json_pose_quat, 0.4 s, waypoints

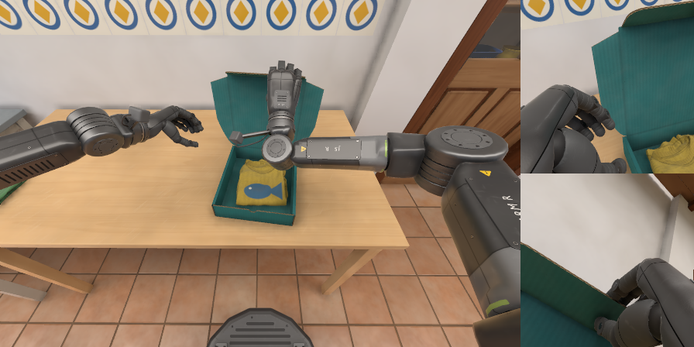R 638 -41 342, 99 -6 -12, 12 -1 99, 0, tips 15 40 124, 21 53 125, 5 53 125, -13 54 122, -28 57 109. L 546 179 222, 21 -58 -79, -95 8 -31, 35, tips 15 -22 124, 21 -72 125, 4 -72 125, -13 -73 122, -27 -75 109. Base. Head 0 46. Camera 95 1 573, 66 0 -75, 0 -100 0
{"right": {"position": [0.638, -0.041, 0.342], "rotation": [0.482, 0.545, 0.513, 0.455], "gripper": 0.000, "thumb": [0.015, 0.040, 0.124], "index": [0.021, 0.053, 0.125], "middle": [0.005, 0.053, 0.125], "ring": [-0.013, 0.054, 0.122], "little": [-0.028, 0.057, 0.109]}, "left": {"position": [0.546, 0.179, 0.222], "rotation": [0.111, 0.607, -0.725, 0.305], "gripper": 0.035, "thumb": [0.015, -0.022, 0.124], "index": [0.021, -0.072, 0.125], "middle": [0.004, -0.072, 0.125], "ring": [-0.013, -0.073, 0.122], "little": [-0.027, -0.075, 0.109]}, "base": [0.000, 0.000, 0.000], "head": [0.000, 0.798]}

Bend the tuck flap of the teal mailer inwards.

{"right": {"position": [0.647, -0.039, 0.337], "rotation": [0.509, 0.520, 0.489, 0.481], "thumb": [0.018, 0.053, 0.120], "index": [0.020, 0.045, 0.122], "middle": [0.005, 0.048, 0.123], "ring": [-0.012, 0.050, 0.121], "little": [-0.027, 0.053, 0.108]}, "left": {"middle": [0.004, -0.071, 0.125], "little": [-0.027, -0.074, 0.109]}}
